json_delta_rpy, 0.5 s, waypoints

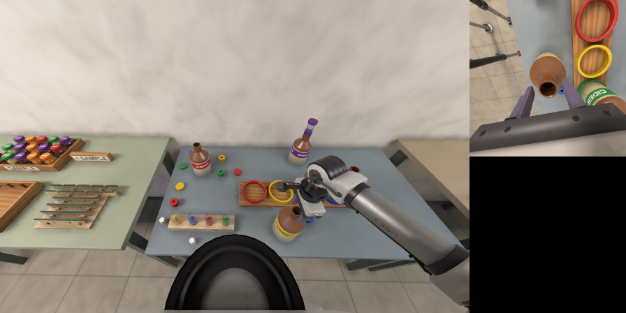R 470 -215 941, 0 0 -100, 100 5 0, 55. Base. Head 0 48. Camera 249 0 1463, 67 0 -74, 0 -100 0

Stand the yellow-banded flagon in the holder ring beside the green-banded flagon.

{"arm": {"position": {"x": 0.4, "y": 0.1, "z": -15.3}, "rotation": {"roll": 0.0, "pitch": 0.2, "yaw": 0.0}, "grip": 0.25}, "base": {"forward": -0.2, "left": 0.2, "turn_left": 0.0}, "head": {"pan": 0.0, "tilt": -0.1}}
